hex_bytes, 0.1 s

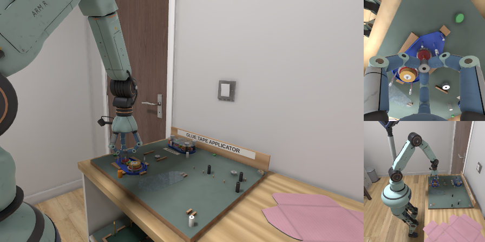R -206 296 694, -1 100 0, 58 1 81, 18, tips 0 -17 131, 14 8 132, -15 8 132. Base. Camera 357, 1 23 97, 100 -4 0

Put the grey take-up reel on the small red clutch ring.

7FF80381C800800800FB2800800800800800800800800800800800800
